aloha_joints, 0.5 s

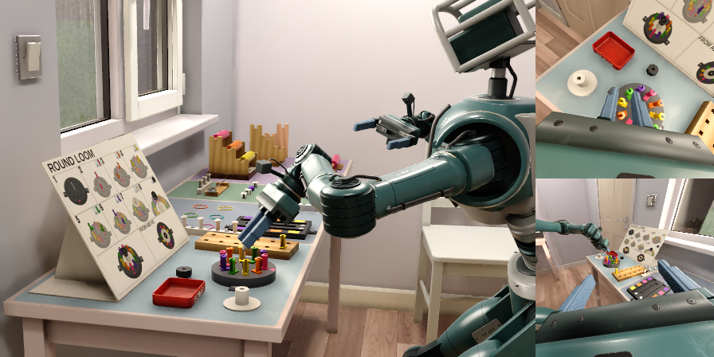R joints -20 42 46 136 -57 64 -57, 327 -253 989, 51 86 -7, 83 -47 28, 110. L joints 73 53 -78 123 -140 102 97, 488 276 838, 55 38 -75, 58 -82 0, 23. Torso joints 251. Base. Camera 20 1576 1259, 30 -93 -21, -95 -32 2
[1.283, 0.932, -1.353, 2.141, -2.448, 1.777, 1.692, 0.21, -0.351, 0.736, 0.807, 2.375, -0.986, 1.122, -0.994, 1.00, 0.251, 0.000, 0.000, 0.000]

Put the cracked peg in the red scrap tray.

[1.214, 0.924, -1.395, 2.121, -2.528, 1.724, 1.727, 0.21, -0.351, 0.737, 0.807, 2.374, -0.986, 1.122, -0.994, 1.00, 0.251, 0.000, 0.000, 0.000]
